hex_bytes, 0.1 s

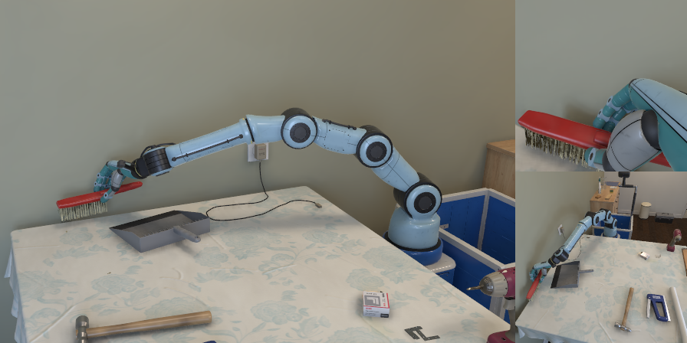R -495 723 1817, -56 83 0, -50 -34 79, 30, tips 18 31 148, 25 79 149, 5 79 149, -15 74 145, -33 76 130. Camera 815, 0 33 94, 100 -1 0

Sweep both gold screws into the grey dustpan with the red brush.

8778048528338277A2DE2800800800800800800800800800800800800800800800
